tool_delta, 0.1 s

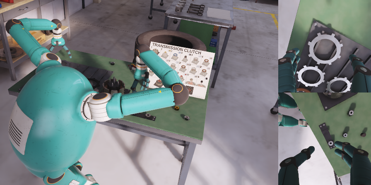R 64 774 1129, 1 100 1, 63 -1 77, 52, tips 0 -35 145, 12 34 146, -12 35 147. L -496 873 1644, 1 100 0, 99 -1 11, 126, tips 0 75 145, 12 -74 146, -12 -74 146. Base. Camera 945, 5 57 82, 100 -8 0

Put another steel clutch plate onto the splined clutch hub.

R500500500500500500499t500500500i500501500m500500500 L498500508t500501500i500500500m500500500 B500500500
